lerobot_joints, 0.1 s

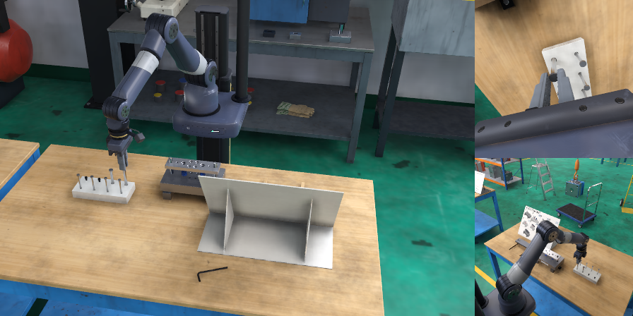R joints 16 49 68 0 63 -107, 580 -150 937, -1 0 -100, 100 2 -1, 14. Torso joints 523. Base. Camera 1956 489 1969, -82 -14 -56, -18 98 2
{"j1.pos": 16.2, "j2.pos": 49.0, "j3.pos": 67.8, "j4.pos": 0.1, "j5.pos": 63.5, "j6.pos": -107.3, "grip.pos": 13, "t1.pos": 523.0, "forward.pos": 0.0, "left.pos": 0.0, "turn_left.pos": 0.0}

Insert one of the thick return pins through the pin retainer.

{"j1.pos": 16.3, "j2.pos": 46.2, "j3.pos": 65.8, "j4.pos": 0.1, "j5.pos": 68.4, "j6.pos": -107.4, "grip.pos": 0, "t1.pos": 523.0, "forward.pos": 0.0, "left.pos": 0.0, "turn_left.pos": 0.0}
